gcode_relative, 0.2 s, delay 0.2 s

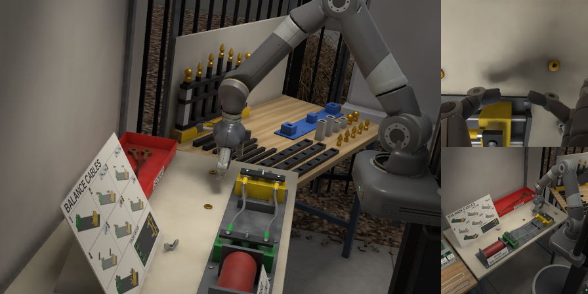R 527 -178 886, -1 -3 -100, -10 -99 3, 44, tips 0 -35 158, 30 122 159, 0 32 160, -30 125 157. Camera 548 1756 1751, 0 -93 -38, -99 -5 13

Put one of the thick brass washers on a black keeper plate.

G91 G1 X9.8 Y-24.7 Z0.3 A0.0 B0.0 C0.0 S43.9
